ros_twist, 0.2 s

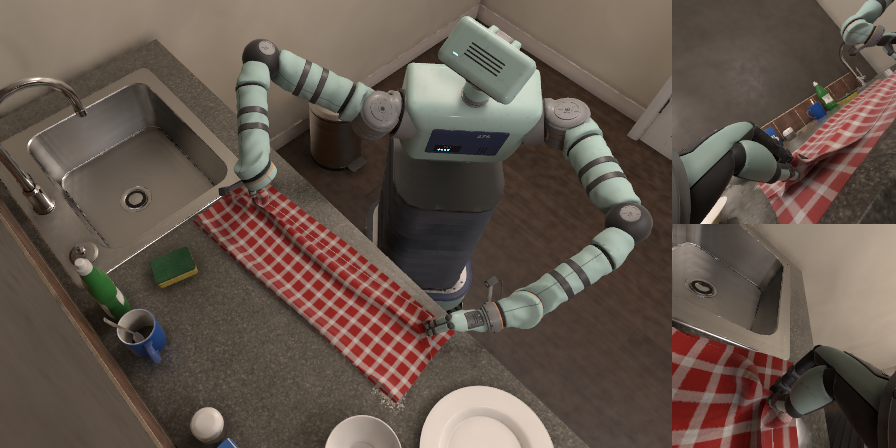R 269 -531 41, 11 2 -99, -96 -28 -11, 0, tips 12 28 105, 18 37 104, 5 39 106. L 605 -94 35, 5 -67 -74, -37 67 -64, 0, tips 12 -32 106, 18 -44 106, 4 -43 108. Camera 1025 -306 1159, -51 -1 -86, -5 100 2

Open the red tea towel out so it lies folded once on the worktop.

right_twist: {linear: {x: -0.009, y: 0.007, z: -0.007}, angular: {x: 0.00, y: 0.00, z: 0.00}}
right_gripper: {position: 0.000}
right_thumb: {thumb_x: 0.000, thumb_y: 0.000, thumb_z: 0.000}
right_index: {index_x: 0.000, index_y: 0.000, index_z: 0.000}
right_middle: {middle_x: 0.000, middle_y: 0.000, middle_z: 0.000}
left_twist: {linear: {x: -0.016, y: 0.015, z: -0.004}, angular: {x: 0.00, y: 0.00, z: 0.00}}
left_gripper: {position: 0.000}
left_thumb: {thumb_x: 0.000, thumb_y: 0.000, thumb_z: 0.000}
left_index: {index_x: 0.000, index_y: 0.000, index_z: 0.000}
left_middle: {middle_x: 0.000, middle_y: 0.000, middle_z: 0.000}
